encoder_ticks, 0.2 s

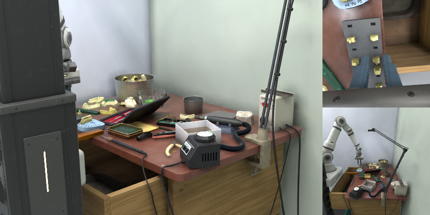R joints 47 22 131 0 27 -51, 326 -283 54, 0 0 -100, -7 100 0, 21. Torso joints 421. Base. Camera -1098 339 469, 78 -56 -27, -58 -81 -2
2581,2296,3536,2049,2358,1466,21,421,0,0,2048

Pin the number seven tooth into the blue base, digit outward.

2583,2313,3540,2049,2338,1464,21,421,0,0,2048
